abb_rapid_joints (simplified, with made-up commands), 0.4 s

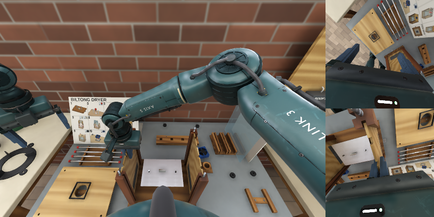R joints 101 -15 -119 78 -71 62 87, 381 132 254, 0 0 -100, 2 100 0, 4. L joints 46 73 -32 112 84 -108 71, 390 388 372, 0 0 -100, 63 -77 0, 110. Torso joints 495. Base. Head 0 40. Camera 114 0 712, 77 0 -64, 0 -100 0
T_ROB_R: MoveAbsJ [101.2,-14.7,-119.0,78.4,-70.9,62.0,86.6], v10, fine, tool0;
T_ROB_R: g_MoveTo 3.7;
T_ROB_L: MoveAbsJ [45.6,72.6,-32.2,111.6,83.6,-107.8,70.9], v10, fine, tool0;
T_ROB_L: g_MoveTo 110.0;
Set_torso [494.6];
Set_base [0.0,0.0,0.0];
Set_head [0.0,40.0];

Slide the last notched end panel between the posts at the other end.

T_ROB_R: MoveAbsJ [101.3,-14.7,-119.1,78.5,-70.9,61.9,86.7], v10, fine, tool0;
T_ROB_R: g_MoveTo 20.2;
Set_base [-0.2,-0.1,0.0];
Set_head [0.1,40.0];
